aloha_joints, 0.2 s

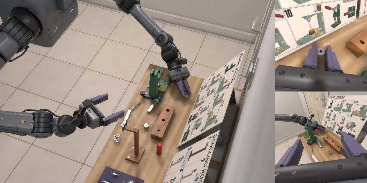R joints -44 73 21 127 -15 26 -125, 410 -245 1057, 49 85 -21, 86 -50 0, 94. L joints 28 35 -49 80 -20 -1 -141, 615 110 834, 62 -65 -44, -72 -70 0, 21. Torso joints 447. Base. Camera 815 -1004 2114, -24 61 -75, 93 37 0
[0.480, 0.604, -0.854, 1.391, -0.345, -0.023, -2.453, 0.22, -0.775, 1.271, 0.370, 2.209, -0.270, 0.447, -2.176, 1.00, 0.447, 0.000, 0.000, 0.000]

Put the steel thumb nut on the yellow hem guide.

[0.473, 0.645, -0.839, 1.461, -0.360, -0.048, -2.420, 0.00, -0.777, 1.270, 0.371, 2.210, -0.271, 0.447, -2.177, 1.00, 0.446, 0.000, 0.000, 0.000]
